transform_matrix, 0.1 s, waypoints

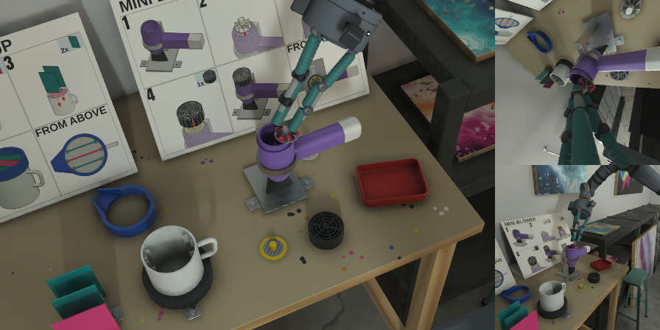R 551 132 199, -23 67 -71, 23 -67 -71, 18. Camera -67 371 938, 60 -16 -79, -38 -92 -9
matrix: 0.945 0.233 -0.231 0.551 0.328 -0.669 0.667 0.132 0.001 -0.705 -0.709 0.199; gripper: 0.018

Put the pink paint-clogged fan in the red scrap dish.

matrix: 0.942 0.239 -0.237 0.551 0.336 -0.668 0.663 0.132 0.000 -0.704 -0.710 0.197
